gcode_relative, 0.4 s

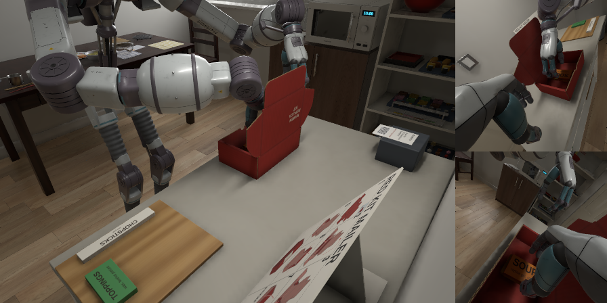R 747 34 73, 0 0 -100, -1 100 0, 70, tips 21 13 153, 30 103 155, 5 103 155. L 698 272 157, 0 1 -100, -82 57 1, 61, tips 21 -18 153, 30 -99 154, 6 -99 154. Base. Camera 1247 -659 565, -57 61 -54, 74 67 -2

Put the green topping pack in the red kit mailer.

T1 G91 G1 X-9.9 Y-63.2 Z40.7 A0.0 B0.0 C0.0 S70.6
T1 M100 (thumb) -0.1 -0.9 0.0
T1 M100 (middle) 1.0 0.8 0.0
T2 G91 G1 X0.0 Y0.0 Z0.0 A0.0 B0.0 C0.0 S60.9
